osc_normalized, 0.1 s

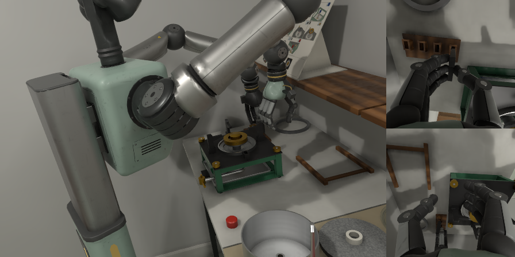R 515 -149 1021, -1 0 -100, -96 27 1, 51, tips 0 -35 145, 23 33 146, 0 34 147, -23 33 147. L 662 115 911, 11 3 -99, -41 -91 -7, 4, tips 0 12 144, 23 -9 147, 0 -9 146, -23 -10 146. Base. Camera -219 -819 1448, 47 79 -38, 81 -56 -17

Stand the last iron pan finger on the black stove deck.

[0.000, 0.000, 0.000, 0.000, 0.000, 0.000, 0.18, 0.000, 0.000, 0.000, 0.000, 0.000, 0.000, 0.000, 0.000, 0.000, 0.000, 0.000, 0.000, -0.077, -0.021, 0.124, 0.000, 0.000, 0.007, 1.00, 0.000, 0.000, 0.000, 0.000, 0.000, 0.000, 0.000, 0.000, 0.000, 0.000, 0.000, 0.000, 0.000, 0.000, 0.000]
